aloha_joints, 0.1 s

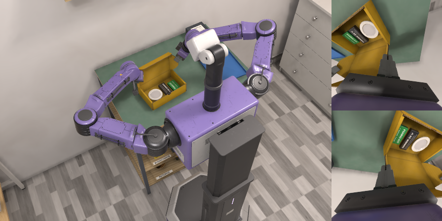R joints 113 52 62 111 -78 -59 44, 559 -155 172, 42 25 -87, -54 84 -1, 2. L joints 99 48 79 112 -83 -70 54, 548 104 173, 41 -26 -87, 55 84 1, 2. Torso joints 744. Base. Camera -555 497 1475, 53 -26 -81, -51 -86 -6
[1.734, 0.832, 1.376, 1.946, -1.456, -1.219, 0.946, 0.02, 1.975, 0.902, 1.090, 1.934, -1.366, -1.029, 0.766, 0.02, 0.744, 0.000, 0.000, 0.000]

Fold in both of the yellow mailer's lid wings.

[1.773, 0.761, 1.341, 1.969, -1.510, -1.316, 1.309, 0.00, 2.017, 0.829, 1.056, 1.969, -1.452, -1.101, 1.150, 0.00, 0.743, 0.000, 0.000, 0.000]
